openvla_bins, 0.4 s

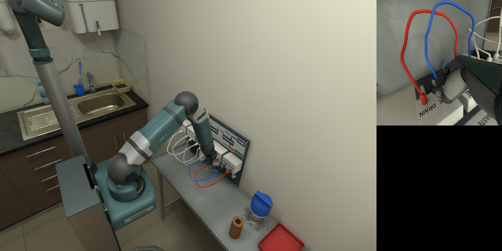R 198 260 1268, 78 53 34, -51 22 83, 0, tips 18 38 106, 19 53 108, 6 44 63. Base. Camera 1933, 3 -81 -59

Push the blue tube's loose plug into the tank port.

131 126 130 128 128 128 0 128 128 128 128 128 128 128 128 128 128 128 128
